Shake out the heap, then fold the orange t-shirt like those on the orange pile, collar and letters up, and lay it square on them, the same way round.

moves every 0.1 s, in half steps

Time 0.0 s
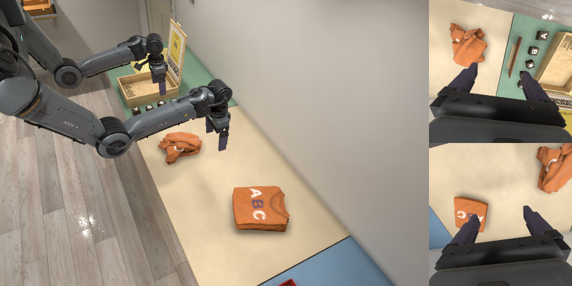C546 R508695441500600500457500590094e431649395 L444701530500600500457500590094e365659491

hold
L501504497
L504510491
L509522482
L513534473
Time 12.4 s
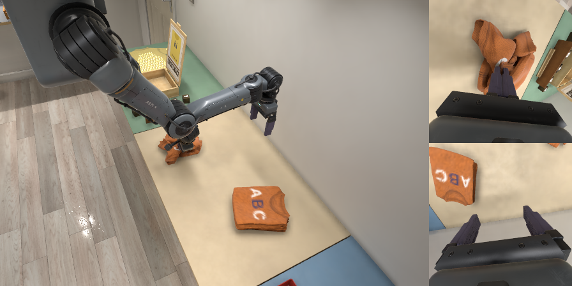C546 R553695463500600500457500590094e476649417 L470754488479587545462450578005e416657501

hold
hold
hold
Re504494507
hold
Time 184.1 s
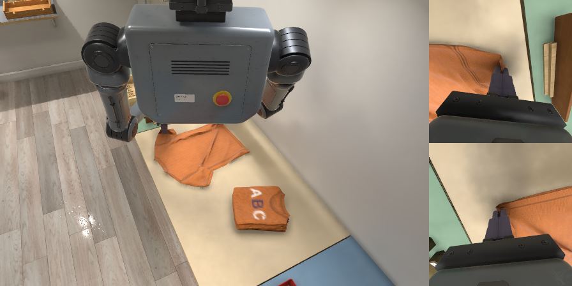C546 R516762544496600506547507412004e557672471 L447763522500600500504500600004e424681441

R493494513493498495500
R491494514494498497500
R495496512494500497500
R497496506
R497496504497500499500
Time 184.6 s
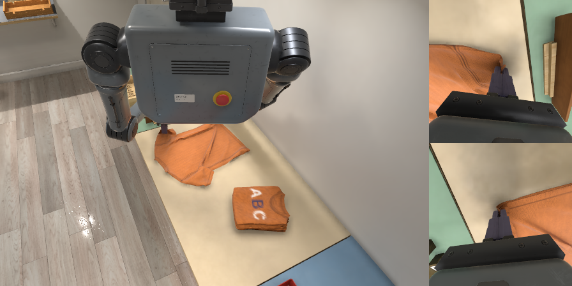C546 R515761547500600501548501412004e552668477 L447763522500600500504500600004e424681441

R498500501
hold
hold
hold
R500498500 L500496500500496500500
R500496500503498501500 L502490499503494501500
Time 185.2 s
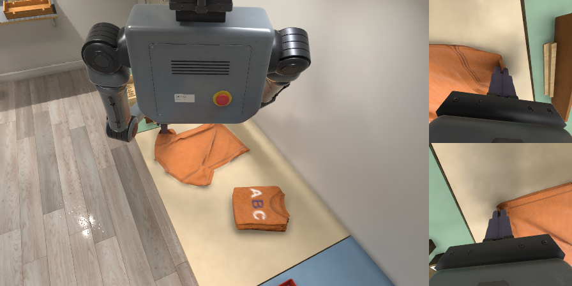C546 R515761547500600500548500412004e552667478 L447763522500600500503500600004e424681441

R502492499504498503500 L503482496504490503500
R504490495506500503500 L503474494505486504500
R504488495506500503500 L504468491507482505500
R503486494507500505500 L507468487509480504500
R503486494509500504500 L506470486509480504500
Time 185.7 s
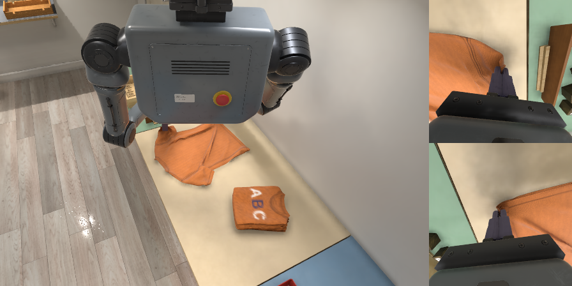C546 R515758546496600506548507413004e556671472 L448755520496600506489494599004e422681434

R506488490509498504500 L510472484507480505500
R505490488507498505500 L512474480507480505500
R509490486507500505500 L516474478507482505500
R509490486507500505500 L517478473507482505500
R510492486507498505500 L517482473509482504500
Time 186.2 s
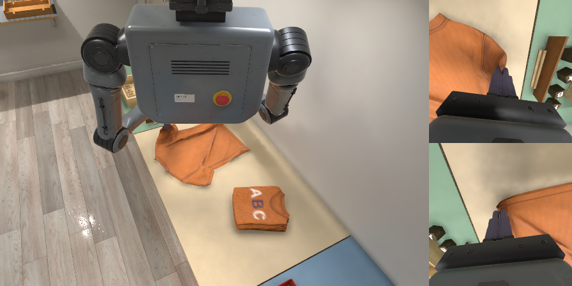C546 R517755543492599513548516414004e563675464 L452748514489599512472485595004e416681429

R509494486507498505500e521510467 L517486473508482503500
R510496484506500503500 L516488471506484503500
R510498484508500503500 L518490470507484505500
R510498486509498504500 L518490470507484505500
R510498484507498505500 L520492469506484503500
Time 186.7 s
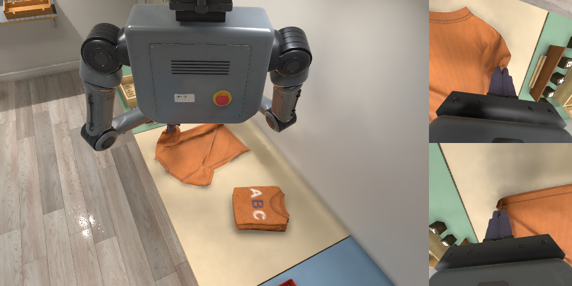C546 R520753539488597521549524416004e570677455 L457745506483597517458477588004e406678429

R510498484506500503500 L520496469506484503500
R510498484506500503500 L518498470506484503500
R510500484507498505500 L520500469506484503500
R511502483507498505500 L521504467506482503500
R511504483507500505500 L519508467507482505500
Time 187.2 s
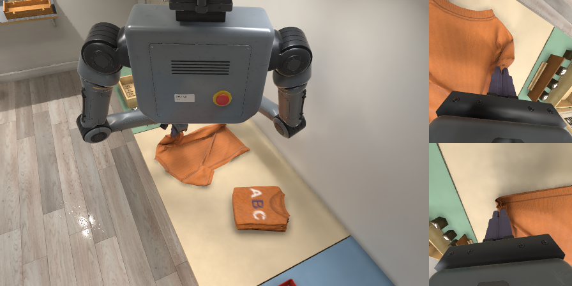C546 R523753534484595526548531418004e577677448 L462744497476595520446470578004e401676437

R510504484507500505500 L518508470507484505500
R510506486508500503500 L518508470506484503500
R509506486509500504500 L518512470506484503500
R508506485507498505500 L518516470507482505500
R510508484507498505500 L517518473507482505500
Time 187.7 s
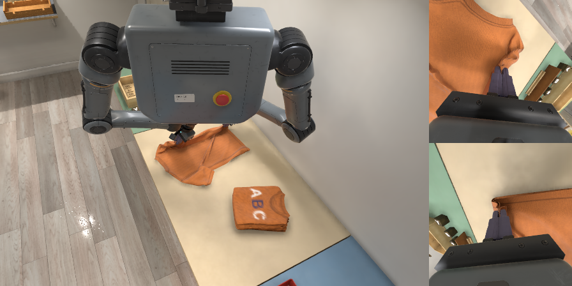C546 R525755530480592533547539421004e584676442 L467748489468592523436462566004e403675446

R509510486509500504500 L517522476507482505500
R507512487509500504500 L515524476509482504500
R506512490509500504500 L512526480510482506500
R505514493509498504500 L510528484508480507500
R505514493509498504500 L507530487508480507500
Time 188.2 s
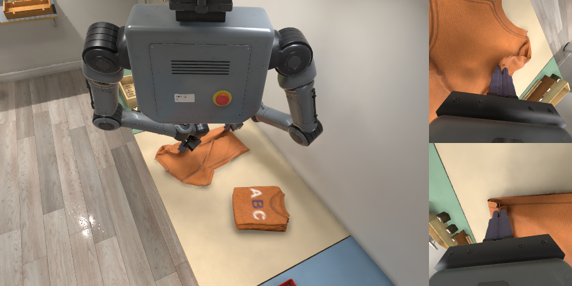C546 R527758527476588540546547425004e588675437 L471754483459588524428453550004e411676451

R504512495509500504500 L506530490509482504500
R502512495507500505500 L505526493508486503500
R501510497506500503500 L503520496505490502500
R502506499 L501512497504492503500
L499506498501496502500
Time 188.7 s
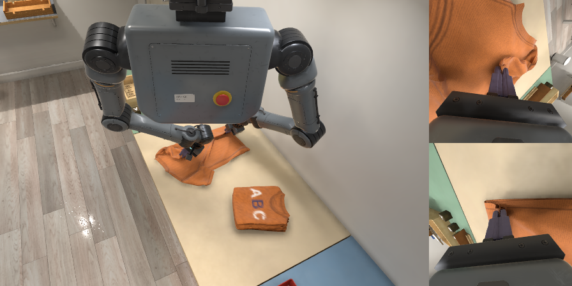C546 R528761526473585545545553428003e589674434 L472761481453585524424447538004e418677451

L500502500
hold
hold
L499500498501498502500
L497500495502496504500
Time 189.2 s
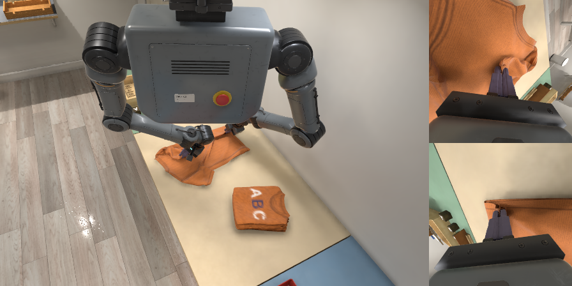C546 R528761526473585545545553428003e589674434 L472761481452584523424446537004e418677451

L497500490503494505500
L497498486504492507500
L496498484505490509500
L494500485505490509500
L494500489502492508500
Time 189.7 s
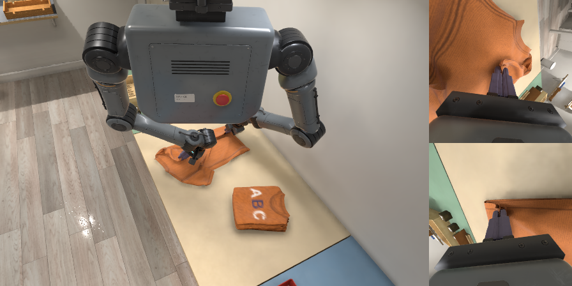C546 R528761526473585545545553428003e589675434 L470761477444580522426440529004e422677452

L496500493501494506500
hold
hold
hold
R500502500500500500522 L500500500500500500522
hold
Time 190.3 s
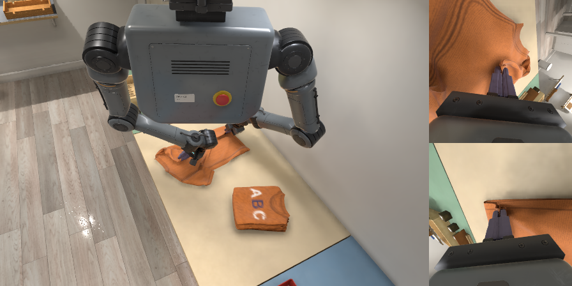C546 R528761526473585545545553428003e589675434 L470761476442579521426438527004e423678452

hold
hold
hold
hold
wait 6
R503496496 L504498498
